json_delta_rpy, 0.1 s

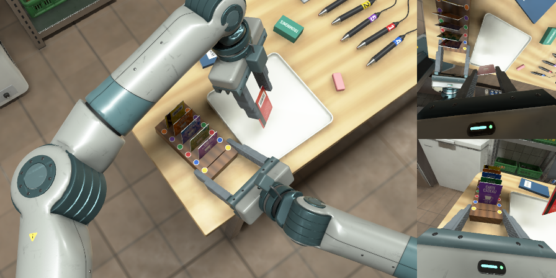R 661 166 25, 49 69 -53, 81 -58 0, 88. L 755 100 157, -6 -36 -93, 97 -24 2, 53. Camera 369 138 936, 35 5 -94, 17 -99 0

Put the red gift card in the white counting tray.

{"right": {"grip": 0.66}, "left": {"position": {"x": 11.9, "y": -8.5, "z": -13.9}, "rotation": {"roll": -2.7, "pitch": 1.0, "yaw": 2.7}, "grip": 0.39}}
